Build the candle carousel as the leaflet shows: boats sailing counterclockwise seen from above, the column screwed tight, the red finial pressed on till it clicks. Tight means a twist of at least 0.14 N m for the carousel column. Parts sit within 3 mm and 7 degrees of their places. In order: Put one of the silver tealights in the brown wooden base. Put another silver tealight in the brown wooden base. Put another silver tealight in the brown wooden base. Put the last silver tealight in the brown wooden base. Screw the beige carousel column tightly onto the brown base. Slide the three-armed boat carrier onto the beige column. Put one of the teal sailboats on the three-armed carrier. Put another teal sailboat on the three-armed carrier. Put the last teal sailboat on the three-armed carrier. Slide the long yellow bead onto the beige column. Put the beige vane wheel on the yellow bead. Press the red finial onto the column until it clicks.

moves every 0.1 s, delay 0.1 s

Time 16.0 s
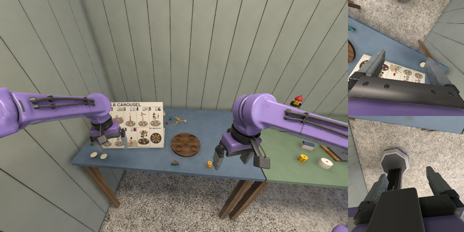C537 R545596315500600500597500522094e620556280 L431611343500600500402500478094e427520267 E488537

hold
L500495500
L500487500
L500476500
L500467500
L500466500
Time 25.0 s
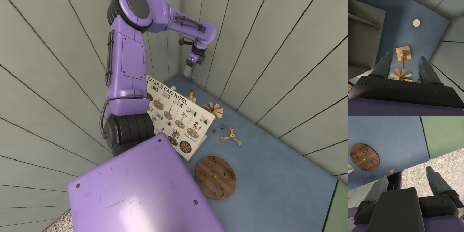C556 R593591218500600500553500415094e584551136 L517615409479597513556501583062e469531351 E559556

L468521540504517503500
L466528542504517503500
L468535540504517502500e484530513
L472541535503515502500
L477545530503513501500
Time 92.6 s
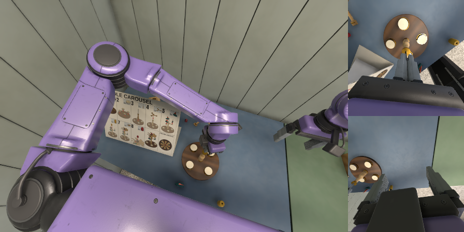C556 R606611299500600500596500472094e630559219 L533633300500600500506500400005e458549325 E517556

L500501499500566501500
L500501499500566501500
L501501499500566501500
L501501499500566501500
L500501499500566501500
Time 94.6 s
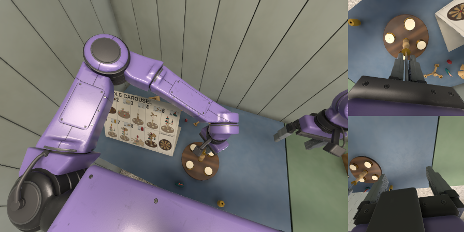C556 R606611299500600500596500472094e630559219 L533633300499600500443499582015e460544322 E517556

L500500501500434499500e499500501
R500500500 L500500501500434499500
L499500500500434499500
L499500500501434500500
L500500500501434500500
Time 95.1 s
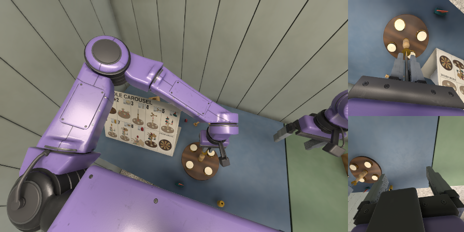C556 R606612299500600500596500472094e630559219 L533633300500600500400500496015e459545323 E517556

L500500500500434500500
L500500500500434499500
L500500500500434499500
L500500500501434500500
L500499500501434500500
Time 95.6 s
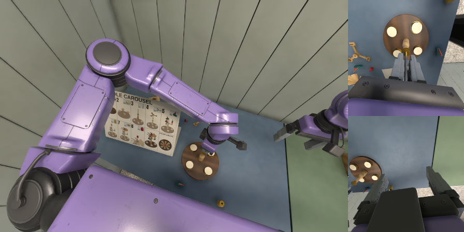C556 R606612299500600500596500472094e630559219 L533633300499600500450500413015e459547324 E517556

L500499500501434500500
L500500500500434499500
L500500500500434499500
L500500500501434499500e499503501
L500500500501434500500
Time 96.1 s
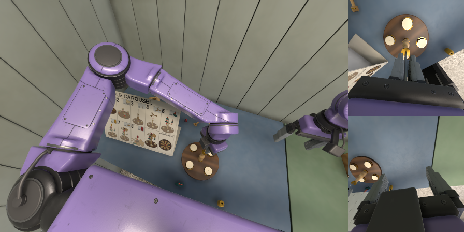C556 R606612299500600500596500472094e630559219 L533633300500600500547500412015e458550325 E517556

L500500499500434500500
L500500499500434500500
L500500500500434500500
L500500501501434500500
L500500501501434500500
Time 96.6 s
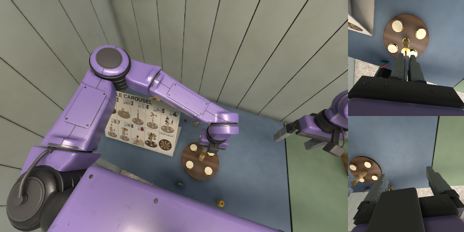C556 R606611299500600500596500472094e630559219 L533633300499600500600501492015e458552326 E517556

L500500500501434499500
L500500500500434499500
L500500500500434499500
L499500500500441500500e498507502
L499500500500478500500
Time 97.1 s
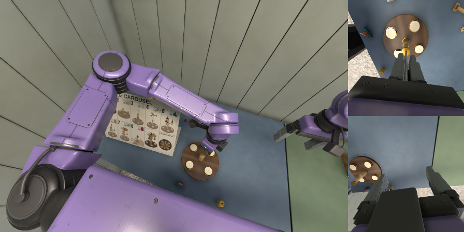C556 R606611299500600500596500472094e630559219 L533633300500600501560500580015e457556327 E517556

L500500499500521500485
L500500499500553500500
L500501499500564501500
L500501500500566501500
L500501500500566501500
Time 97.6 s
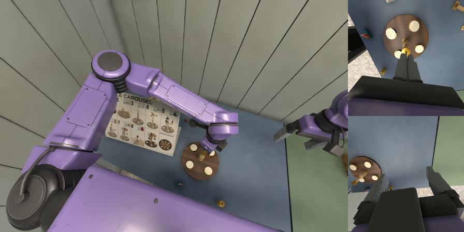C556 R606611299500600500596500472094e630559219 L533633300500600501576500564005e457555326 E517556

L500501500500566501500
L500501500500566501500
L500501500500566501500
L500501500500566501500
L500501500500566501500
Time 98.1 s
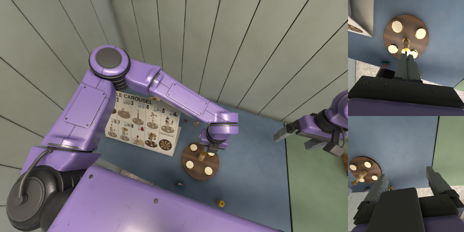C556 R606611299500600500596500472094e630559219 L533633300500600500595500470005e458551325 E517556

L500501500500566501500
L500501500500566501500
L501501500500567501500
L501501500500567501500
L501501500500566501500
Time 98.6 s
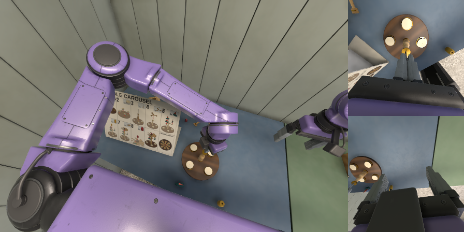C556 R606611299500600500596500472094e630559219 L533633300500600500525500403005e458549325 E517556

L500501499500566501500
L500501499500566501500
L500501499500566501500
L500501499501566501500
L501501499501566501500
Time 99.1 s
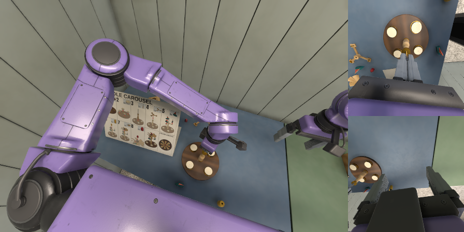C556 R606611299500600500596500472094e630559219 L533633300500600500432500427005e458547324 E517556

L501501499501566501500
L500501500500566501500
L500502500500567501500e503494497
L500501500500567501500
L500501499501566501500
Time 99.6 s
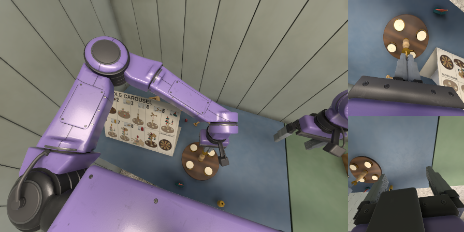C556 R606611299500600500596500472094e630559219 L533633300500600500402500519005e459545323 E517556

L500501499501566500500
L500501499500562500500
L500501499500544500500
hold
L500501499501507500500
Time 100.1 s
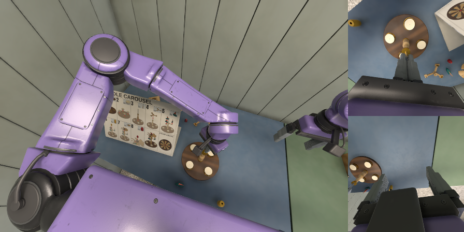C556 R606611299500600500596500472094e630559219 L533633300500600500457500590005e460544322 E517556

hold
hold
L500500500500500500500
hold
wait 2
L500500500501477500510
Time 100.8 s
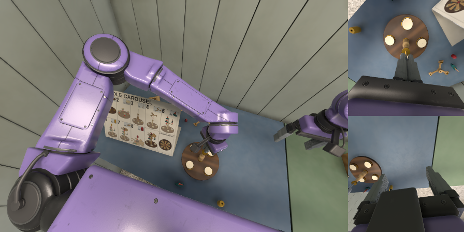C556 R606611299500600500596500472094e630559219 L533633300500600500463500593005e460544322 E517556

L500501499501455500500
L500501499501439500500
L500501500500435500500
L500500500500434499500
L500500500500433499500
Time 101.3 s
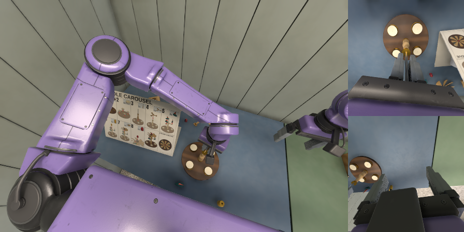C556 R606611299500600500596500472094e630559219 L533633300499600501411499545015e460545323 E517556

L500500500501434500500
L500500500500434500500
L500500500500434500500
L500499500500434499500e498501501
L500499500501434499500
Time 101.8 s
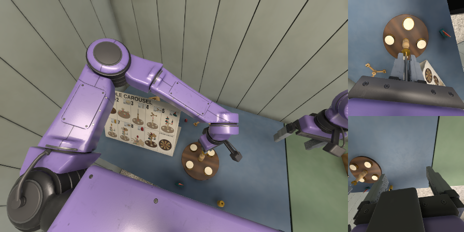C556 R606611299500600500596500472094e630559219 L533633300499600500414499448015e459547324 E517556

L500499500501434500500
L500500500501434500500
L500500500500434500500
L500500501501434499500
L499500500500434499500
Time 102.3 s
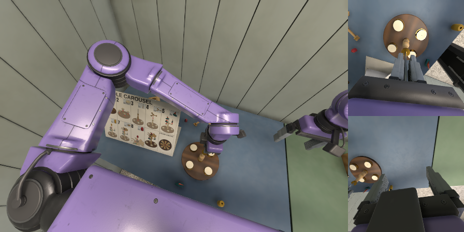C556 R606611299500600500596500472094e630559219 L533633300499600500498500400015e459548324 E517556

L499500500500434500500
L500500500500434500500
L501500500501434500500
L500500500501434500500
L500500500501434500500
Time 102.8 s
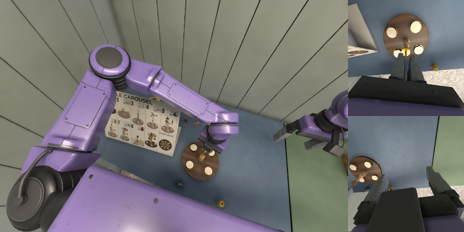C556 R606611299500600500596500472094e630559219 L533633300499600500583501445015e458551325 E517556

L500500500500434499500
L500500500500434499500
L500500500500434500500e499507502
L499500500501434500500
L500500499501434500500
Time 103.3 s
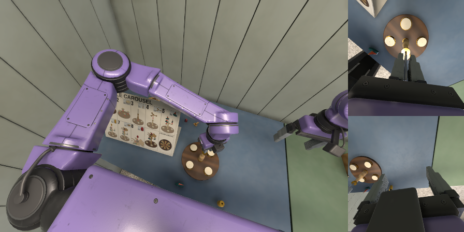C556 R606611299500600500596500472094e630559219 L533633300500600500591500541015e457555326 E517556

L500500499500434500500
L500500500500441500500
L500500500500478500500
L500500500500521500485
L500501500500553500500
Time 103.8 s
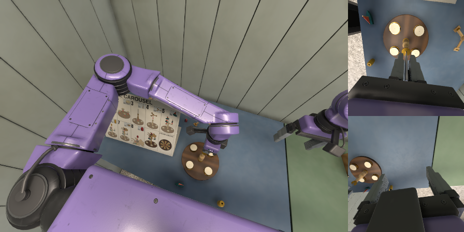C556 R606611299500600500596500472094e630559219 L533633300499600501541500591015e457558327 E517556

L500501500500564500500
L500501500500566500500
L500501500500566500500
L500501500500566501500
L500501500500566501500
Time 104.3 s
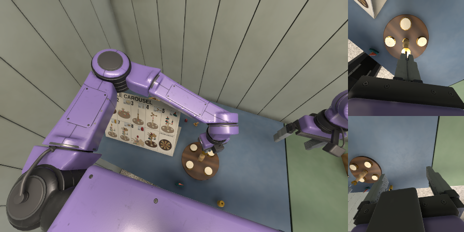C556 R606611299500600500596500472094e630559219 L533633300500600501598500520005e457554326 E517556

L500501500500566501500
L500501500500566501500
L500501500500566501500
L501501500500566501500
L501501500500566501500
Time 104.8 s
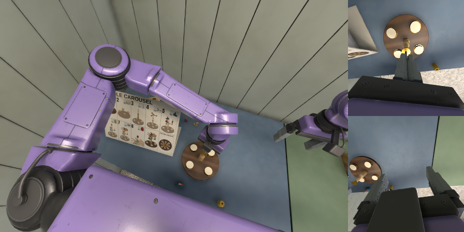C556 R606611299500600500596500472094e630559219 L533633300500600501569500428005e458551325 E517556

L501501500500566501500
L501501500500567501500
L501501500500567501500
L501501500500566501500
L500502500500566501500
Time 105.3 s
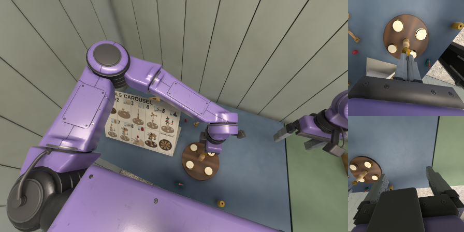C556 R606611299500600500596500472094e630559219 L533633300500600500475500403005e458548324 E517556

L500502499500566501500
L500502499501566501500
L501501499501566501500
L501501499501566501500
L500501499501566501500
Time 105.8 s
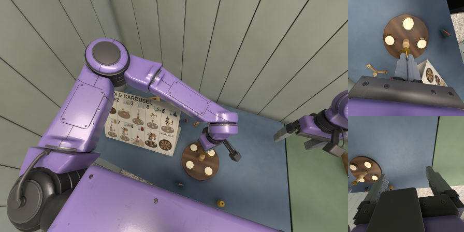C556 R606611299500600500596500472094e630559219 L533633300500600500405500469005e459547323 E517556

L500502499501566501500
L500502499501567501500
L500502499500567501500
L500502499500566500500
L500501499500562500500
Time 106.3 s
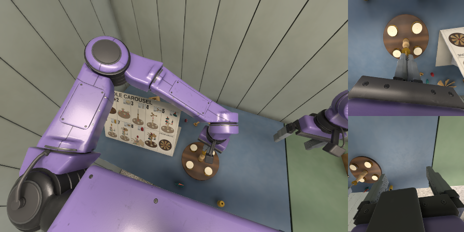C556 R606611299500600500596500472094e630559219 L533633300500600500423500564005e459545323 E517556

L500501499501544500500
hold
hold
hold
hold
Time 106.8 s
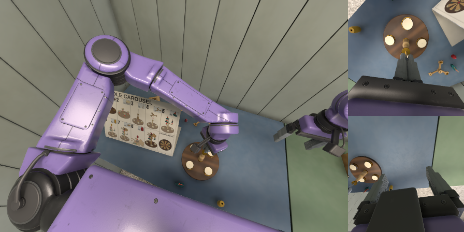C556 R606611299500600500596500472094e630559219 L533633300499600500462500593005e460545322 E517556

L500500500500500500500
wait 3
L500500499501477500510
L500501499501455500500
L500501499501439500500
L499501500500435500500
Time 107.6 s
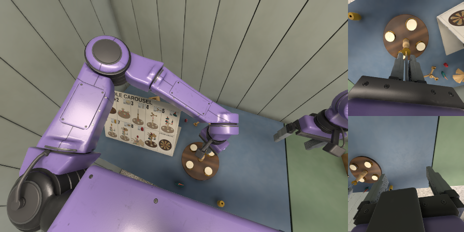C556 R606611299500600500596500472094e630559219 L533633300499600501435499576015e460545323 E517556

L499500501500434499500
L500500501501434499500
L500500500501434499500
L500500499500434500500
L500499499500434500500
